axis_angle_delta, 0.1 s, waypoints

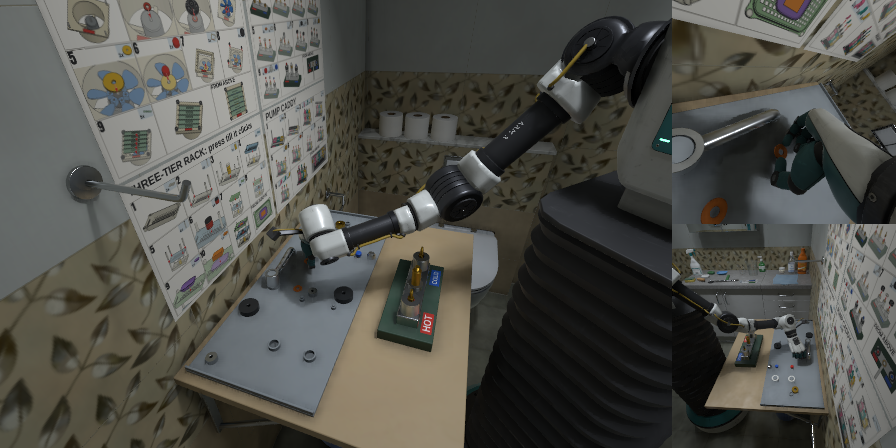R 446 -536 20, 0 0 -100, -22 -98 0, 11, tips 17 25 107, 19 58 108, 7 44 67, -10 42 60, -21 41 55. Base. Camera 678 188 638, -34 -76 -55, -90 43 -3

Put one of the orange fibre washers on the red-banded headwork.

position: -1.0 2.5 1.1; rotation: 0.01 0.00 1.00 9.5; gripper: 0.8; thumb: 0.0 0.2 -0.1; index: 0.1 -0.3 -0.1; middle: 0.0 0.0 0.0; ring: 0.0 0.0 0.0; little: 0.1 -0.1 -0.1
base: 0.0 0.0 0.0
